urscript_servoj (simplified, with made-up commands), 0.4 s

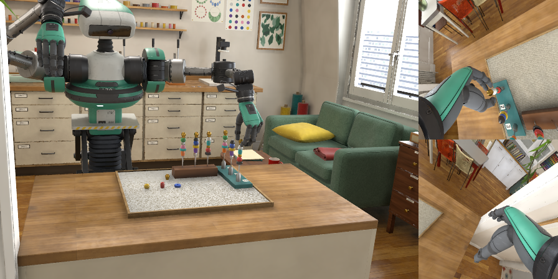R joints 110 41 -69 87 -107 95 -137, 575 -175 425, 0 0 -100, 100 0 0, 96, tips 15 -12 123, 21 106 124, 4 106 125, -13 107 122, -28 104 102. L joints 101 68 -93 81 84 -78 29, 543 432 184, -33 -9 -94, -90 -26 34, 24, tips 15 -27 124, 23 -66 125, 6 -66 125, -10 -40 66, -22 -40 59. Torso joints 292. Base. Camera 1923 -144 563, -92 30 -25, 30 95 5
right: servoj([1.9245, 0.7132, -1.2055, 1.5241, -1.8639, 1.6635, -2.3972])
right: rq_move(0)
right: set_thumb([0.015, -0.012, 0.123])
right: set_index([0.021, 0.106, 0.124])
right: set_middle([0.004, 0.106, 0.125])
right: set_ring([-0.013, 0.107, 0.122])
right: set_little([-0.028, 0.104, 0.102])
left: servoj([1.7664, 1.1916, -1.6281, 1.4171, 1.4587, -1.3599, 0.5128])
left: rq_move(191)
left: set_thumb([0.015, -0.027, 0.124])
left: set_index([0.023, -0.066, 0.125])
left: set_middle([0.006, -0.066, 0.125])
left: set_ring([-0.010, -0.040, 0.066])
left: set_little([-0.022, -0.040, 0.059])
set_torso([0.292])
set_base([0.000, 0.000, 0.0000])

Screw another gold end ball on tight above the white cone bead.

right: servoj([1.9282, 0.7122, -1.2042, 1.5220, -1.8629, 1.6667, -2.3982])
left: servoj([1.7878, 1.1517, -1.6524, 1.4451, 1.3264, -1.5599, 1.3953])
set_torso([0.290])
